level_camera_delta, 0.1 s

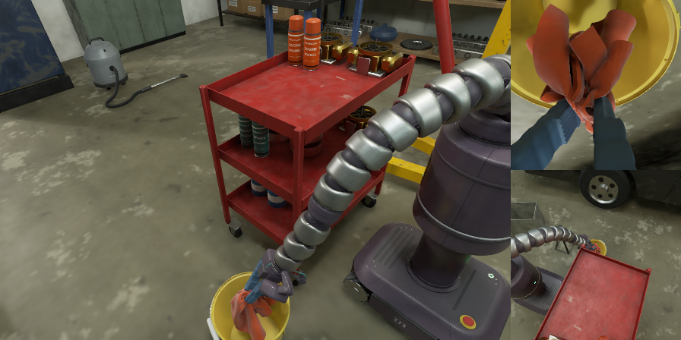R -84 987 519, -54 84 -7, 11 -1 -99, 21. Camera 1326, -4 64 77, 100 7 0

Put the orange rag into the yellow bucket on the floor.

R499500500500499500540
